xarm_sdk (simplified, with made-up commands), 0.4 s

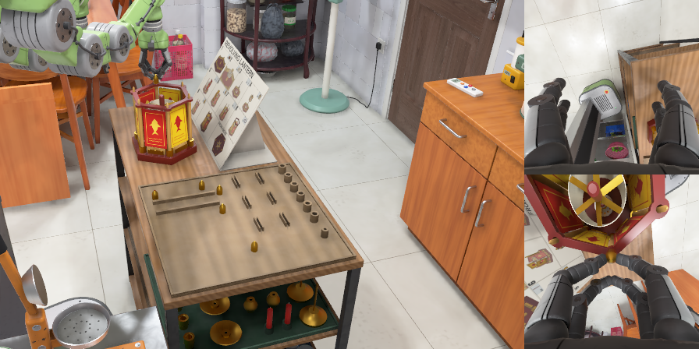R 519 213 217, 2 1 -100, -87 49 -1, 9, tips 19 -12 145, 18 12 146, -18 4 145, -18 -5 145. L 372 467 169, 0 0 -100, 89 -46 0, 126, tips 18 74 147, 18 -74 147, -18 -74 147, -18 74 147. Base. Camera -231 -1422 1028, 49 67 -56, 82 -56 4
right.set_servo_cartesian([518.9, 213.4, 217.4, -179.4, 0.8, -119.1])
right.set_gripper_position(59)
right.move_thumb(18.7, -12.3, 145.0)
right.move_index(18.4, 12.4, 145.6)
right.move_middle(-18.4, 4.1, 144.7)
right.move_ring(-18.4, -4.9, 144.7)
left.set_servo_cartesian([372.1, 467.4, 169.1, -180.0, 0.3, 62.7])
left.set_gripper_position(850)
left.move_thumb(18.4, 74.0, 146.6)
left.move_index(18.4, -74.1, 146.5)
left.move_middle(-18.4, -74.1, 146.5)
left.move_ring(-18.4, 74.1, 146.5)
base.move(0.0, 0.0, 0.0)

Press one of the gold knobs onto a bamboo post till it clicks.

right.set_servo_cartesian([518.2, 211.5, 206.0, -179.6, 0.6, -119.1])
right.set_gripper_position(0)
right.move_thumb(18.6, 18.2, 126.1)
right.move_index(18.4, -31.5, 114.5)
right.move_middle(-18.4, -34.9, 113.2)
right.move_ring(-18.4, 34.2, 113.5)
left.set_servo_cartesian([373.1, 467.8, 168.7, -179.9, 0.3, 62.7])
base.move(0.1, 0.0, 0.0)
